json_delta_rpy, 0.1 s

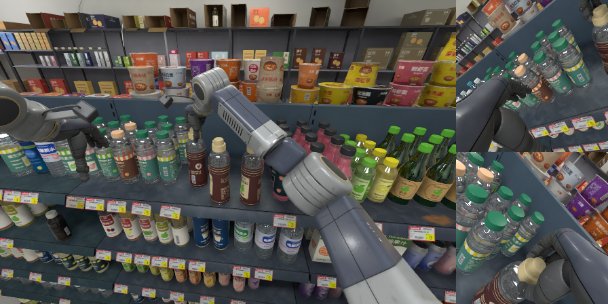R 722 15 205, 20 6 -98, 94 26 21, 35, tips 15 21 124, 21 70 126, 4 72 125, -12 66 122, -28 90 109. L 565 250 223, 21 0 -98, -98 0 -21, 96, tips 15 12 123, 21 -106 124, 4 -106 125, -13 -107 122, -28 -104 102. Camera 126 -12 458, 87 -13 -48, -15 -99 0

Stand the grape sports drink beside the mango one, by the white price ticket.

{"right": {"position": {"x": 0.4, "y": -1.1, "z": 0.8}, "grip": 0.21, "thumb": {"thumb_x": 0.0, "thumb_y": 1.1, "thumb_z": -0.9}, "middle": {"middle_x": -0.3, "middle_y": -1.9, "middle_z": 0.1}, "ring": {"ring_x": 0.0, "ring_y": -1.0, "ring_z": 0.0}}}
